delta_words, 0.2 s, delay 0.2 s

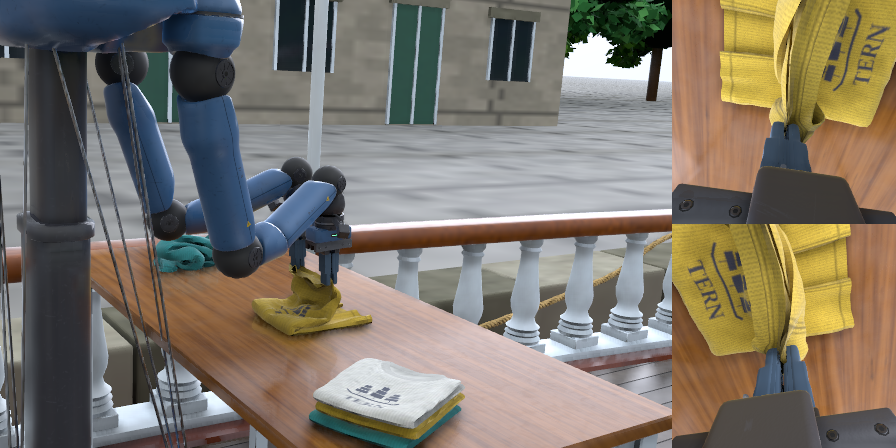R 12 492 1825, 6 100 3, 84 -7 53, 7. L -66 493 1955, 6 100 3, -84 6 -53, 2. Base. Camera 612, 1 20 98, 100 -6 0

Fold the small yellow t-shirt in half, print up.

R right 25 down 22 away 16 tipnear 4 tipleft 7 open 1 L right 27 down 22 away 17 tipnear 4 tipleft 7 close 2 B500500500
